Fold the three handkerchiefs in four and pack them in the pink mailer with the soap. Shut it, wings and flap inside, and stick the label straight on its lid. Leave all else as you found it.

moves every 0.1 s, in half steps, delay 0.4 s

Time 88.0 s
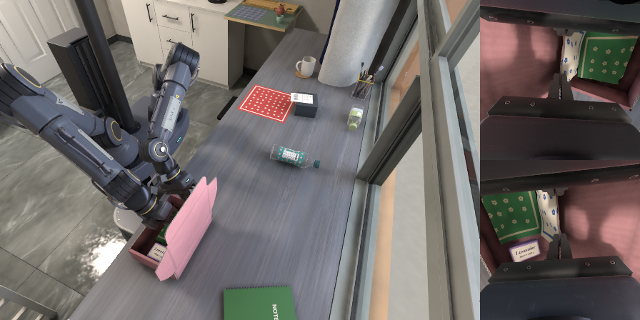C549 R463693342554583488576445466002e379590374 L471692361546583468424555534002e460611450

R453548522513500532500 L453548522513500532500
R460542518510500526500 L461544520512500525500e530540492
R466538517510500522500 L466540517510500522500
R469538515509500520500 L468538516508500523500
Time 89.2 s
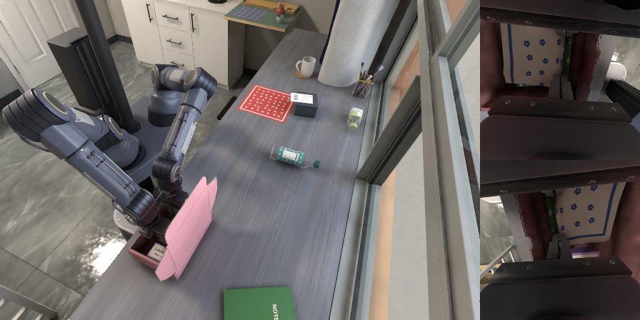C549 R441719352508599508591496459002e394597363 L450719371499599489409503540002e473628446

L500498504
hold
hold
hold
R498498501500500500511 L498498501500500500511
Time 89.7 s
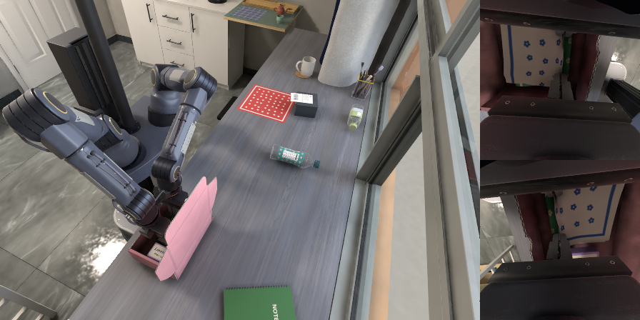C549 R441719352508599508591496459002e394597363 L450719371499599489409503540002e472628446

hold
hold
R498498504
R490502506500500504500 L491502505501500502500
R482502508501500506500 L484502509503500505500
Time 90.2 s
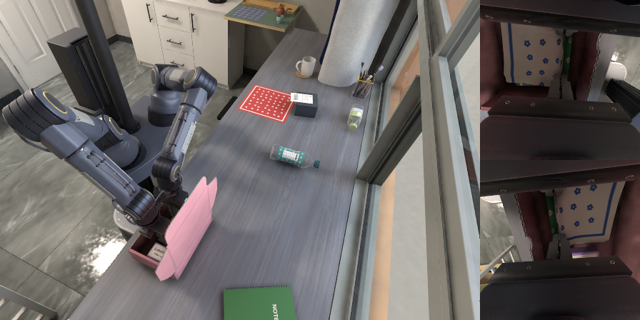C549 R441719352508599508591496459002e394597363 L450719371499599489409503540002e473628446

R484482509 L484484509
R488458507502500503500 L490458506502500503500
R495432503 L496430505
R501412497 L503412505
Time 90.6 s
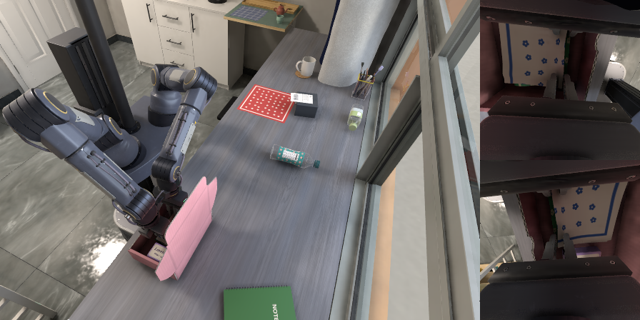C549 R440720352506599509591498459013e394597363 L449719372498599490409502540013e472628446

R504400495 L507400505
R506402494 L509402504
R503438498 L505436501
R500476500 L501476502
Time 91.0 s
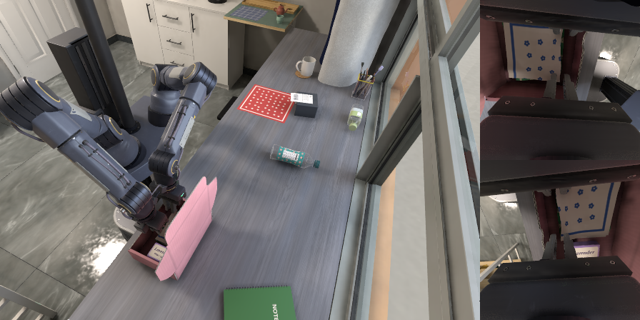C549 R438709353504599510591500459013e390593368 L447709373496600491409500541013e472625447

hold
hold
hold
hold
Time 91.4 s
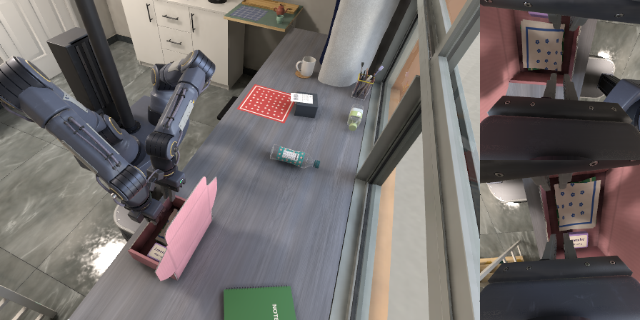C549 R439694352504599509591500459013e384587377 L449694373496599491409500540013e471617452

hold
L498500504
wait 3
R462480515498516501527 L502490540500492500527e518482531
R426462528498534501500 L504480580500484500500e529458564
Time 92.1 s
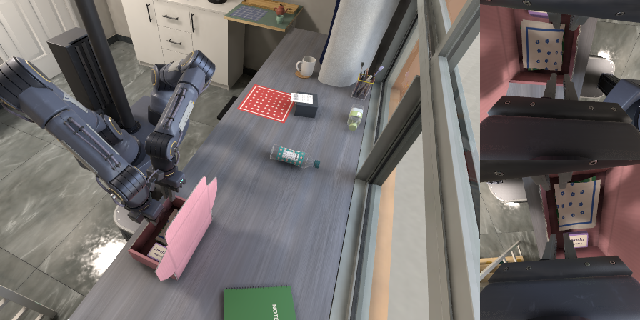C549 R439694351504599510591501459013e383587377 L449694373496600491409499540013e471617452

R417454548498544501500 L505472601500480500500
R433458564499546503500 L505474601501480502500
R469472582500540504500 L507478597503480501500
R502484596499534503500 L507480597503480501500
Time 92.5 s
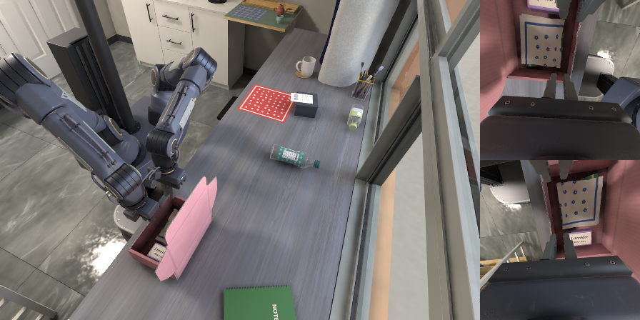C549 R437693352504599510590501456013e381586380 L449693375496600491408499539013e472615454

R523494602499530503500 L513480596503478501500
R535498602499528503500 L519482595503478501500
R538500603501526502500 L530486593503478501500
R539498604501526502500 L541490592503474501500e497474592
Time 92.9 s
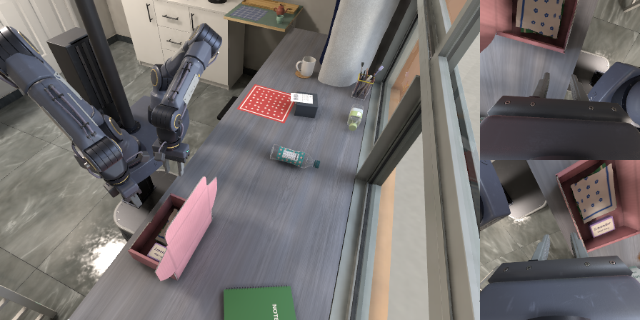C549 R424684367505600507569501428040e370581400 L450688399497600491403499523040e476604471

R538498603501526502500 L551492586503472501500e497480587
R541500603500526500500 L558496582503472501500
R540500602500524500500 L559498575503474501500
R539500604501526502500 L561500575503474501500
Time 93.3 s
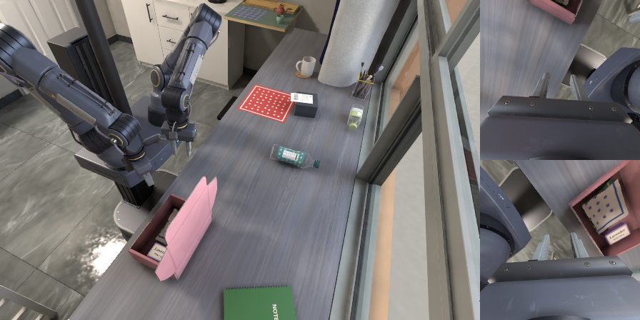C549 R431684388504600505553502415040e366581403 L456684418498600492400498507040e476595490

R539498604501526502500 L564500576503474501500
R541498603502526499500e621526422 L565500578503474501500
R541500603500526500500e634528449 L564498576502474499500
R538500603501528502500e636524485 L562498577502472499500
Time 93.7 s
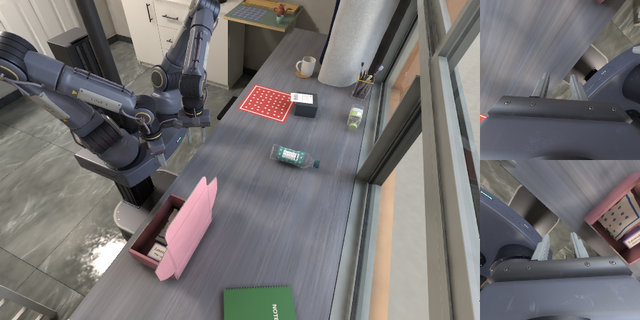C549 R439684409504600503537501407040e371582395 L468684435499600493401498486040e474591507

R535500602501528502500e626518518 L561500575503474501500
R536498604500528500500e614516539 L562500577503474501500
R537500601500526500500 L561500575503474501500
R536498599501526502500 L561498575502472499500
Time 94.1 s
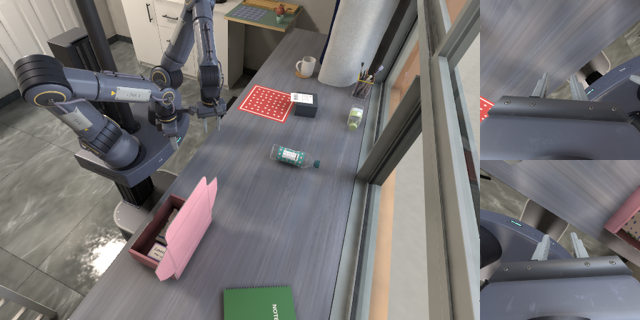C549 R447684431503600502519501402040e395587380 L482684451500600494405498468040e468589521

R539500600501526502500 L564498576502472499500
R543504595500526500500 L562498573503474501500
R550510591500522500500 L560500574503474501500
R555514588500520500500e567534577 L561500575503474501500
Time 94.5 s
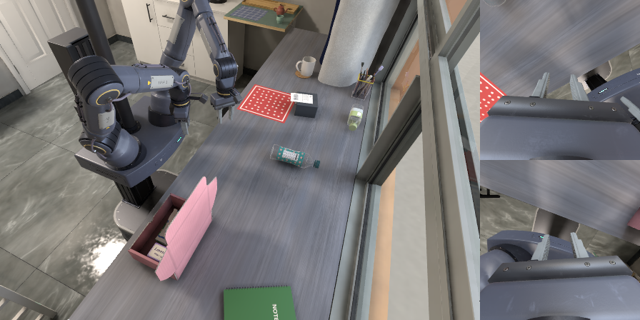C549 R455684452503600501500501400040e420590387 L495684467500600495414497450040e462588529

R562520584500518500500e565542574 L566502571502472499500
R567526577502514499500 L571508561502470499500
R570528571502512499500 L577518539503470501500
R570528571500514500500 L583530517503472501500
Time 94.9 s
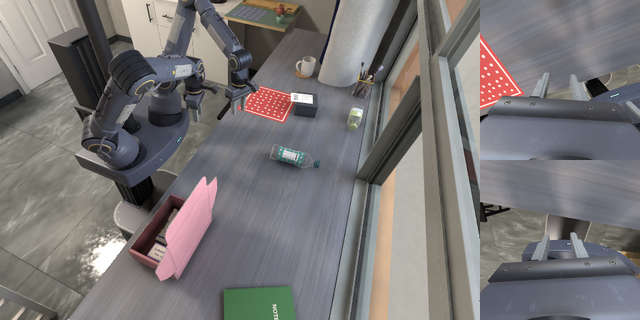C549 R465685472501600500482500402040e435594403 L509684483500600496425498434040e460587533

R573528571500514500500 L583540492503474501500
R572528570502512499500 L577542474502476499500e581548477
R569528569502512499500 L573544463502478499500e578552472
R564526565502512499500 L567542464502480499500e569550468
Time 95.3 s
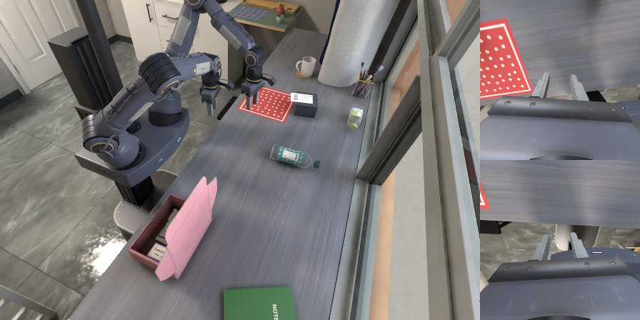C549 R480691489501600500471500404040e448604420 L525687494500600498441498419040e465590534

R540516542502508499500 L541526474502486499500e543534475
R515504514 L515508489501494497500
hold
hold
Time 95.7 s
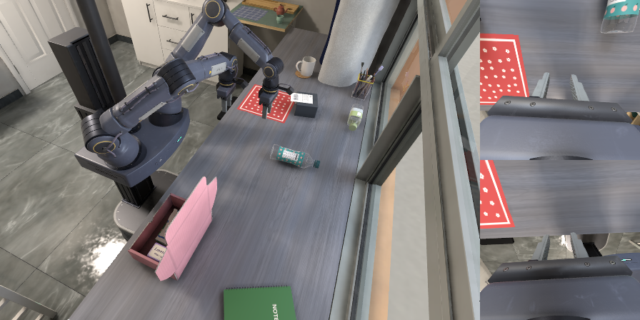C549 R494697502500600499463499407040e455617437 L540696490499600499454499411040e482600529

hold
hold
L497498495
R496496498 L497496495
